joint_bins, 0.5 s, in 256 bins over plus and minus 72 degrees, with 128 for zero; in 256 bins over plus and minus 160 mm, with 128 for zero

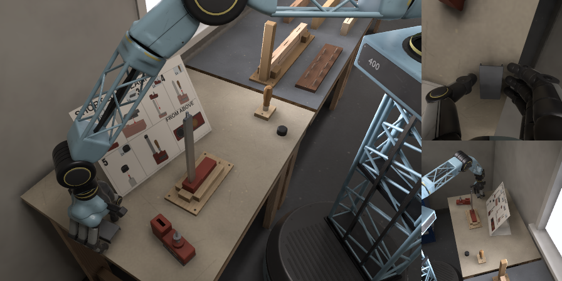R joints 15 80 17 62 -26 41 -39, 873 -93 24, 0 0 -100, 68 73 0, 61, tips 0 -44 176, 30 40 178, 0 40 178, -30 40 178. Torso joints 741. Camera 733 445 837, -22 -67 -71, -95 31 0

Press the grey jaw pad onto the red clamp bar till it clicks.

128 128 128 128 128 128 129 74 128 133 128 128 123 128 128 123 128 128 123 128 128
